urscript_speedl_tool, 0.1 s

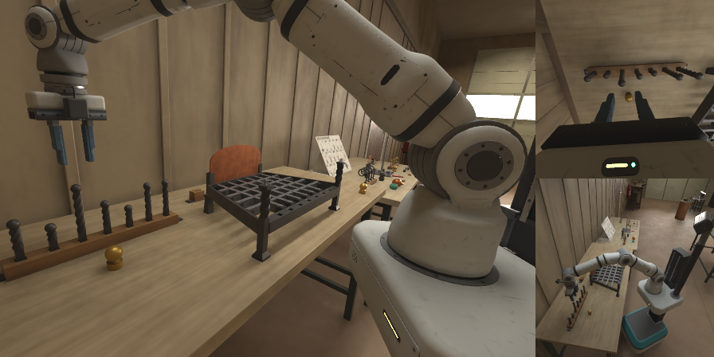R -379 115 498, 1 100 0, 57 -1 82, 36. Base. Camera 329, 2 26 97, 100 -7 0

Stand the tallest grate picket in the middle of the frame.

speedl(in_tool([0.011, -0.003, 0.023, 0.08, -0.06, 0.06]), a=5)
rq_move(172)
set_base([0.000, 0.000, 0.00])
